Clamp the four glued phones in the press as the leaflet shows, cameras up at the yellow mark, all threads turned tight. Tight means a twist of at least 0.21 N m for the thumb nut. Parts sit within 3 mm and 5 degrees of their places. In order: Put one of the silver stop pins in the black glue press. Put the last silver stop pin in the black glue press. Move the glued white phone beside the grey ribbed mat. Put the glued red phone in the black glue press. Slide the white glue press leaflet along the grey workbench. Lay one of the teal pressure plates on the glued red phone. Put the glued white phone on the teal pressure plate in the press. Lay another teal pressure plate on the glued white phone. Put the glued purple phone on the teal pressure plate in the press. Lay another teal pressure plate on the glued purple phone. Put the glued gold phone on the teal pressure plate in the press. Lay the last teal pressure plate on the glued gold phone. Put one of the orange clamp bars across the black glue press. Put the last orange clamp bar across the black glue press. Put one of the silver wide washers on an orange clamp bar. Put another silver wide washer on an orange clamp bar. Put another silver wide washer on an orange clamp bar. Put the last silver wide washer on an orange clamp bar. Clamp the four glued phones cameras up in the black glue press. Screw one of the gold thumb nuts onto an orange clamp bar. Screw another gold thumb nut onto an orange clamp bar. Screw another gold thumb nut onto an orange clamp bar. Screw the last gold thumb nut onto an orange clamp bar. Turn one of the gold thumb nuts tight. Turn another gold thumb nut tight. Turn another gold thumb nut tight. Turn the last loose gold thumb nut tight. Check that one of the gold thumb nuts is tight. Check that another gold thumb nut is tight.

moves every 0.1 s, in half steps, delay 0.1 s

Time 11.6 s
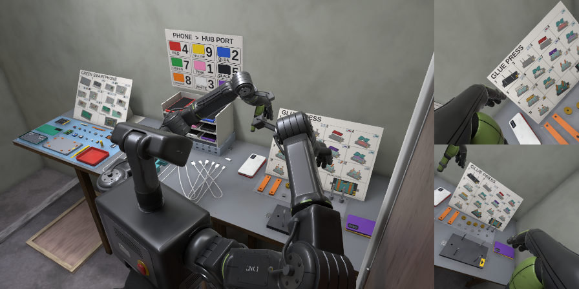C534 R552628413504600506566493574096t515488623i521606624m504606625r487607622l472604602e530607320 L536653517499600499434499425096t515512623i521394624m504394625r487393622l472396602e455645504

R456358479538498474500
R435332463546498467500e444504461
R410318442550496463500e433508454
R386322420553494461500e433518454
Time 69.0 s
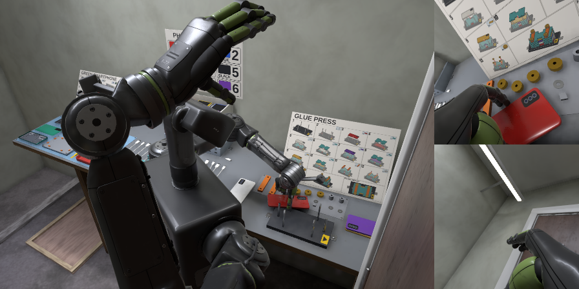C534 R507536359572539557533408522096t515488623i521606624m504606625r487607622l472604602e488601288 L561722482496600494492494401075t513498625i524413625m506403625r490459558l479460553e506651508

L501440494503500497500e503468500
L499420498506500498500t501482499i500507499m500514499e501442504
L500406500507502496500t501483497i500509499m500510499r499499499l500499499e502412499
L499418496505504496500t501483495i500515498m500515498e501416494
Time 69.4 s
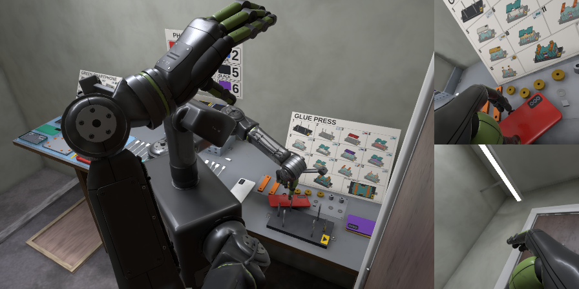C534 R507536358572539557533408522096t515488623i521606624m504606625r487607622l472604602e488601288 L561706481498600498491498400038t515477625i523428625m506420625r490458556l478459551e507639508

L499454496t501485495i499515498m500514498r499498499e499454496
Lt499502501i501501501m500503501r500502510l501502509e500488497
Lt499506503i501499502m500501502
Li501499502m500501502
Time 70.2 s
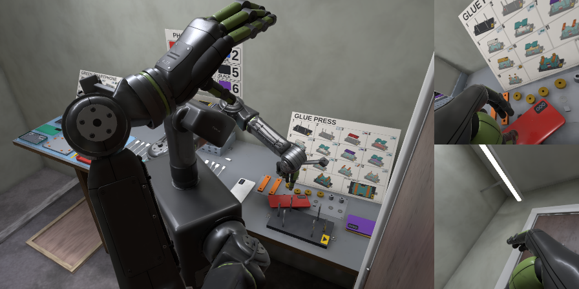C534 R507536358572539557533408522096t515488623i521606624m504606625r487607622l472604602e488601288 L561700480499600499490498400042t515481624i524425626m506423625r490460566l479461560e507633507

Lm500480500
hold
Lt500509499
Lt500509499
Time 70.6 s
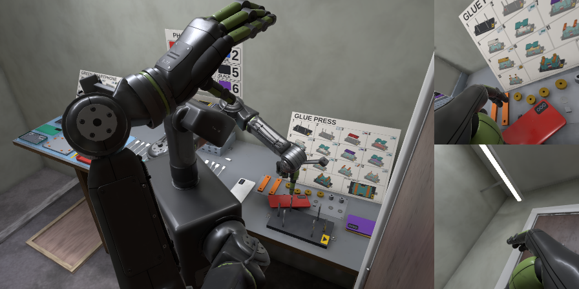C534 R507536359572540557533408522096t515488623i521606624m504606625r487607622l472604602e488601288 L561700481499600499490499400080t515498625i524403626m506403626r490460566l479461560e507633507

Lt500510499
Lt499511499
Lt499512498
Lt499513497
Lt499514496
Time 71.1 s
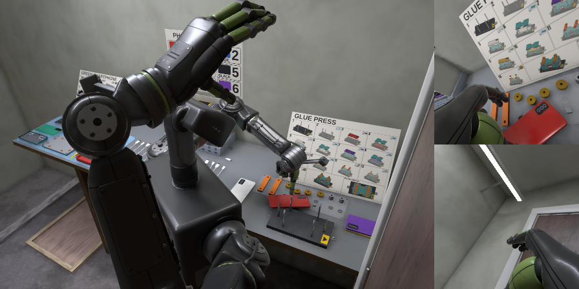C534 R507536359572540557533408522096t515488623i521606624m504606625r487607622l472604602e488601288 L561700481499600499491499400080t515498626i524403626m506403625r490460566l479461560e507633507

Lt500515496
L498492494t500515497
L498470494500500500500t500516497
L499468496502494499500t499510498e504466489
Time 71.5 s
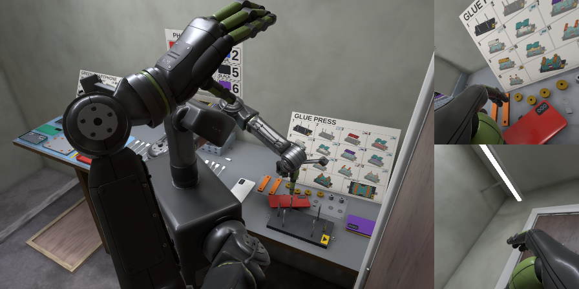C534 R507536359572540557533408522096t515488623i521606624m504606625r487607622l472604602e488601288 L561699481499600498490498400091t515509624i524403626m506403625r490460566l479461560e506632507

L503504503504484499500t500495501e518476477
L504544507507480499500t500490502
L502572506504486499500
L501576504t500495501
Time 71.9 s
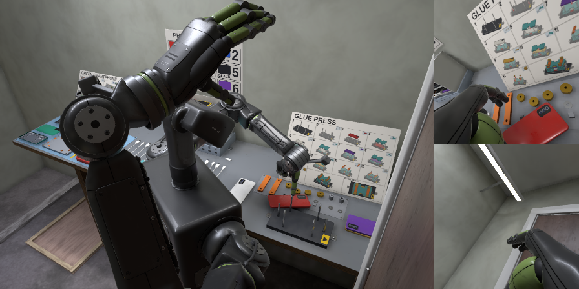C534 R507536358572539557533408522096t515488623i521606624m504606625r487607622l472604602e488601288 L562702481500600502501502400092t517510623i524403626m506403625r490460566l479461560e510632503

L498566504t497494501
L495544504
L494520499t496498500
Lt495500500
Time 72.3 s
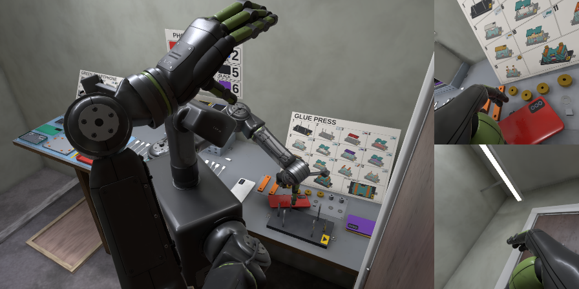C534 R507536359572540557533408522096t515488623i521606624m504606625r487607622l472604602e488601288 L562715482500600502503502400084t518502625i524403626m506403625r490460566l479461560e512639503

hold
Lt494502499
L497502500498502501500
L498504501495502504500t494503499
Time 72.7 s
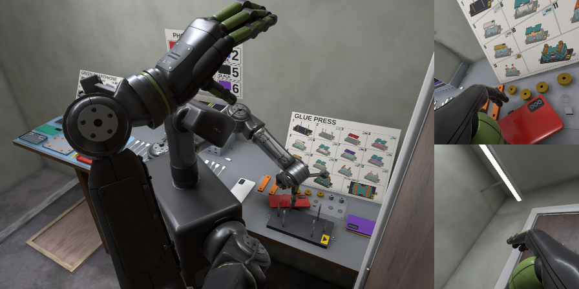C534 R507536358572540557533408522096t515488623i521606624m504606625r487607622l472604602e488601288 L562715481500600502503502400083t517501625i524403626m506403625r490460566l479461560e512639503

L498510501491502505500t494504499
L500522500490500506500
L500532500490500506500t496503499
L497532500e502514499
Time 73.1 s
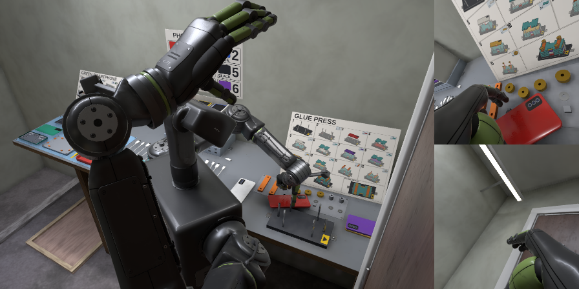C534 R507536358572539557533408522096t515488623i521606624m504606625r487607622l472604602e488601288 L562718481496600496504496400085t514503625i524403626m506403625r490460566l479461560e511642503

L497524500
L497512500
L496504498t497503499
hold
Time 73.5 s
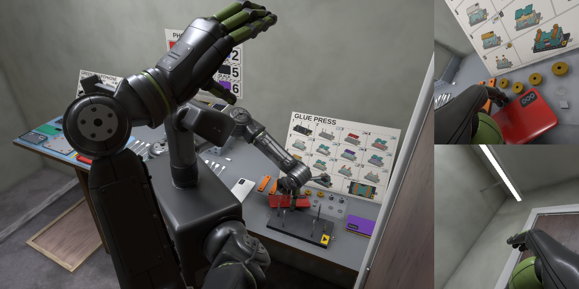C534 R507536358572540557533408522096t515488623i521606624m504606625r487607622l472604602e488601288 L562722482495600494504495400085t514504624i524403626m506403625r490460566l479461560e512643503

hold
hold
Lt500496500i500504500m500505500
hold
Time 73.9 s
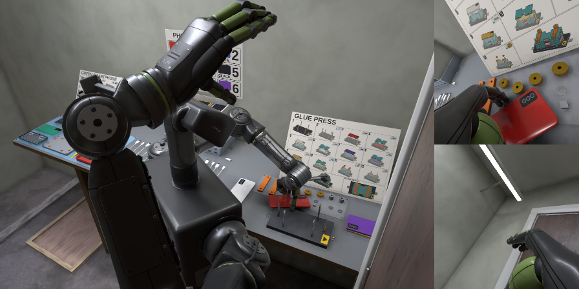C534 R507536359572539557533408522096t515488623i521606624m504606625r487607622l472604602e488601288 L562722481496600494504494400085t514503624i524403626m506403625r490460566l479461560e512643503

Lt501495500i500504500
Lt500495500i500504500m500505500
Lt500495500m500505500
Lt500494500i500504500m501500500
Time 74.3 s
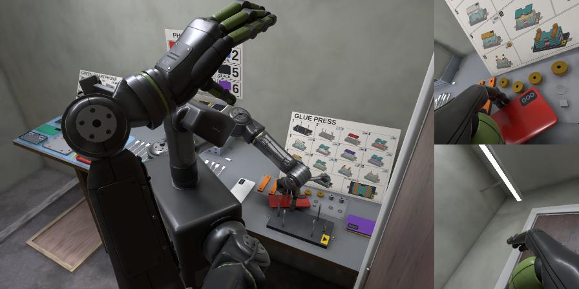C534 R507536358572539557533408522096t515488623i521606624m504606625r487607622l472604602e488601288 L562722481496600494504494400077t516500624i524409626m506409625r490460566l479461560e512643503

Lt499494500i500504500m500498500
Lt499493501
Lt499497501i500499500m500501500
Lt500489501i500503500m500505500r500500499l500500499
Lt500481500i499507500m500509499r500500497l500500497
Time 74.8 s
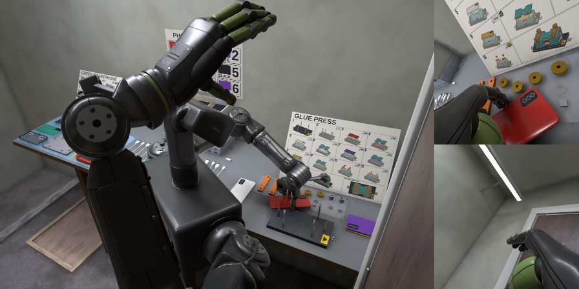C534 R507536358572539557533408522096t515488623i521606624m504606625r487607622l472604602e488601288 L562722481496600494504494400074t516499625i524410626m506409626r490460566l479461560e512643503

Lt500475499i499511500m500511499
L498502504r500500497
Lt501475498i499511500r500500497l501499498
Ll501499498
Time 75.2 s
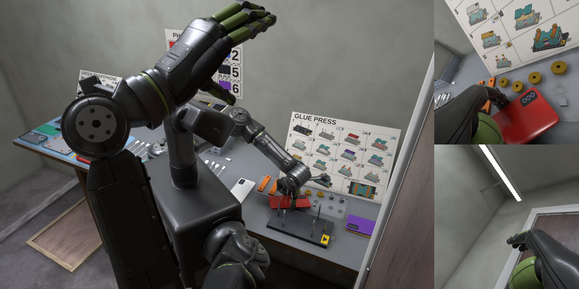C534 R507536358572539557533408522096t515488623i521606624m504606625r487607622l472604602e488601288 L562722481496600494503494400070t515497625i523412626m506412625r490460562l479460556e512643503

Lr500500497l501499498
Lr500500497l500500498
L498490504
L498468504504500499500r500499497l500500498
L500438503505500496500
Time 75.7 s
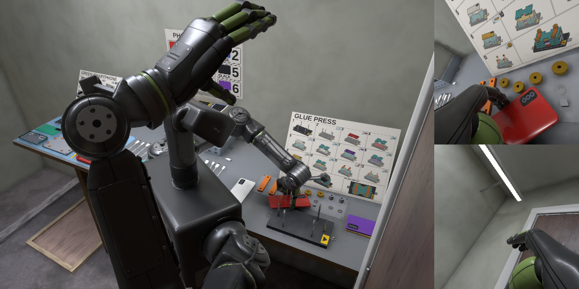C534 R507536358572540557533408522096t515488623i521606624m504606625r487607622l472604602e488601288 L562719481496600495503495400070t516496624i523411626m506411626r490460558l479460554e511641503

L498414501505500496500t501477499m500510499l500499498
L497400497505502496500e490442503
L499398490505506496500r500499499e492434496
L503420463505518496500e503432479
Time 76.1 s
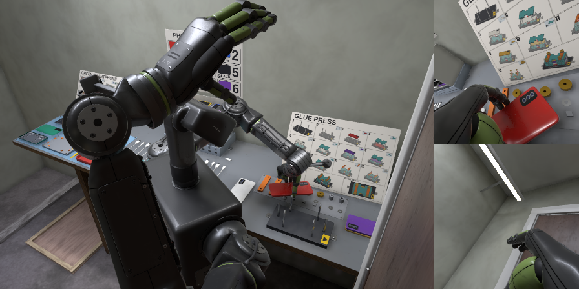C534 R507536359572539557533408522096t515488623i521606624m504606625r487607622l472604602e488601288 L562700480499600498501498400070t516496624i523411626m506411626r490459557l478459552e509630504

L511458423503538497500e520450462
L516490398503552500500r499498499l500499499e534474451
L516506395501554502500e537494451
L515510412500546500500e529508466
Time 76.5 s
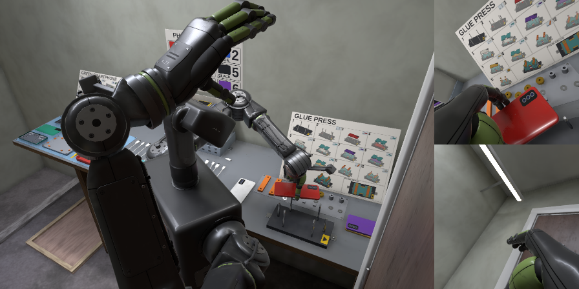C534 R507536358572539557533408522096t515488623i521606624m504606625r487607622l472604602e488601288 L565695461500600501468500405070t516496624i523411626m506411626r490457556l478458551e515623495

L508508438499534498500e519514479
L505504465497520500500e511512488
L501500489
L500498500
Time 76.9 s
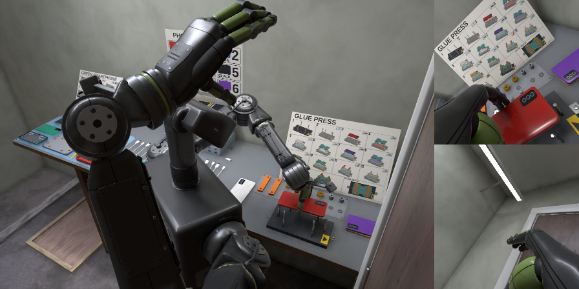C534 R507536358572539557533408522096t515488623i521606624m504606625r487607622l472604602e487601289 L567697452500600500453500412070t516496624i523411626m506411626r490457556l478458551e518625492

L498498501500500500500
hold
L501500502502502499500
L501502502
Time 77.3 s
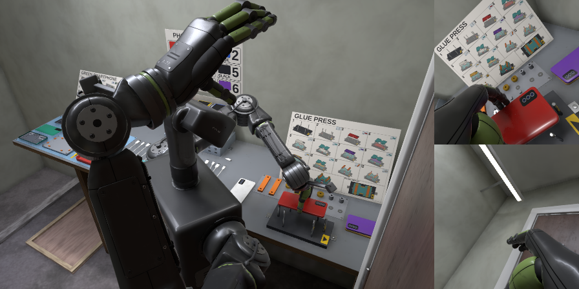C534 R507536358572539557533408522096t515488623i521606624m504606625r487607622l472604602e488601288 L567697452500600500452500412070t516496624i523411626m506411626r490457556l478458551e518625491

L501508502503504500500
L501518502504506499500
L501526502
L498536501
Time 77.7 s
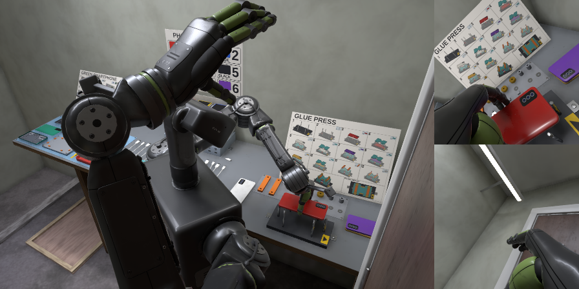C534 R507536358572539557533408522096t515488623i521606624m504606625r487607622l472604602e488601289 L567701452501600503449503414070t516496624i523411626m506411626r490457556l478458551e519627491

L500544503
L500552503
L498558501e511532491
L498560501e511532488
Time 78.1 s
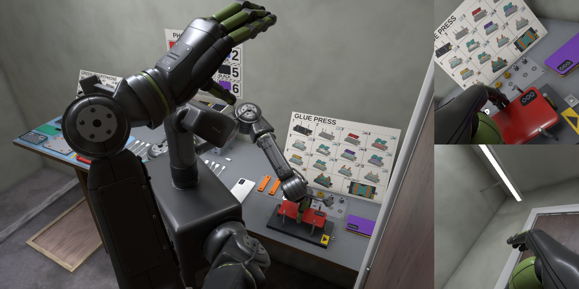C534 R507536358572540557533408522096t515488623i521606624m504606625r487607622l472604602e488601288 L567712452500600503450502414070t516496624i523411626m506411626r490457556l478458551e521634490

L498548501
L498534501
L498516501
L498506501
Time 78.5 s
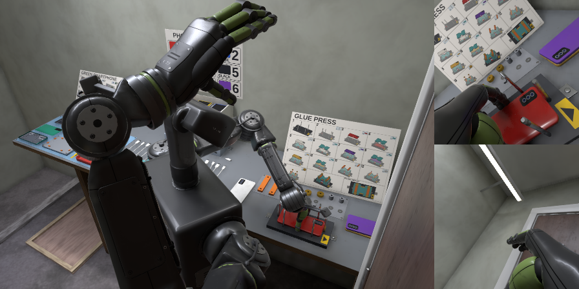C534 R507536358572539557533408522096t515488623i521606624m504606625r487607622l472604602e488601288 L567721452501600503450503414070t516496624i523411626m506411626r490457556l478458551e522639488

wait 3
Lt500488500i500506500m500505499
L500502503t501500500i500501500m500501500
L500500503t500502500i500498500m500498500
L498496501t500504500i500496500m500496500
